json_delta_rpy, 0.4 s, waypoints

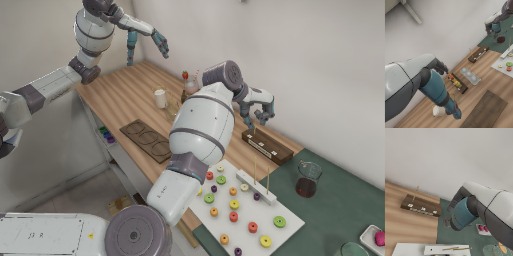R 965 -90 227, 8 1 -100, 100 0 8, 10, tips 21 36 153, 23 80 155, 9 54 92. L 689 274 398, 0 0 -100, -100 0 0, 119, tips 21 14 152, 30 -130 154, 6 -130 154. Base. Camera 584 -700 756, 19 78 -60, 94 -32 -11

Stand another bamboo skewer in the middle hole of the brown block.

{"right": {"position": {"x": -55.1, "y": -99.0, "z": -16.5}, "rotation": {"roll": -0.8, "pitch": -0.9, "yaw": -0.1}, "thumb": {"thumb_x": -0.2, "thumb_y": 0.1, "thumb_z": 0.0}, "index": {"index_x": -0.4, "index_y": 0.0, "index_z": -0.3}, "middle": {"middle_x": 0.0, "middle_y": 0.1, "middle_z": 0.2}}, "left": {"position": {"x": 0.2, "y": -0.1, "z": -0.2}, "rotation": {"roll": 0.1, "pitch": 0.0, "yaw": 0.0}}}
